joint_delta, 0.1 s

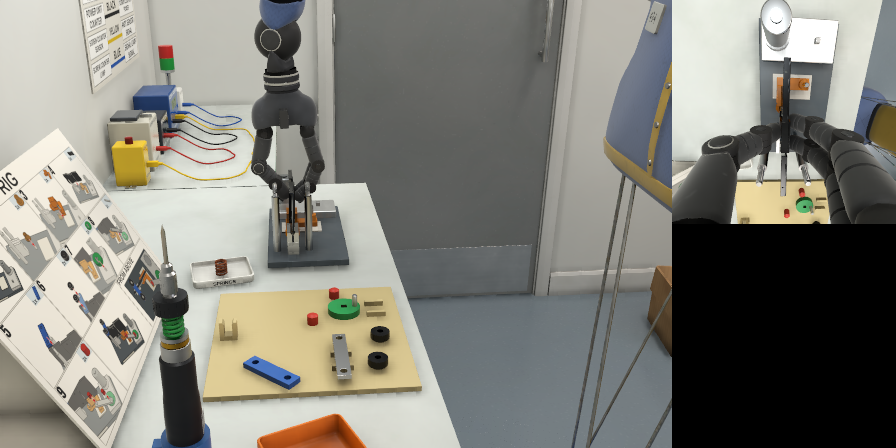R joints 113 33 -126 112 -63 12 -18, 702 -181 113, -5 -1 -100, -100 -5 5, 5, tips 0 -13 176, 15 14 178, -15 15 178. Torso joints 688. Camera 622 989 520, 0 -93 -38, -100 0 -1

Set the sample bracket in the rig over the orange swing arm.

R502489498496489502509495t500512495i500487495m500490496
